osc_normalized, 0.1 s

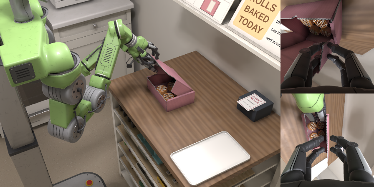R 543 29 1109, 65 -2 -76, 76 -2 65, 14, tips 18 -15 146, 18 15 147, -18 15 147, -18 -15 146. L 612 106 984, 64 -44 -63, 32 90 -31, 0, tips 18 7 147, 18 -9 147, -18 -10 147, -18 6 145. Base. Camera -59 -1092 1973, 33 69 -65, 89 -45 -3

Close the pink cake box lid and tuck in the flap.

[0.020, 0.001, -0.019, 0.000, 0.000, 0.000, 0.90, 0.000, 0.009, 0.003, 0.000, -0.014, 0.000, 0.000, -0.014, 0.000, 0.000, 0.014, 0.006, 0.000, 0.000, 0.000, 0.000, 0.000, 0.000, 0.99, 0.000, 0.000, 0.000, 0.000, 0.000, 0.000, 0.000, 0.000, 0.000, 0.000, 0.000, 0.000, 0.000, 0.000, 0.000]
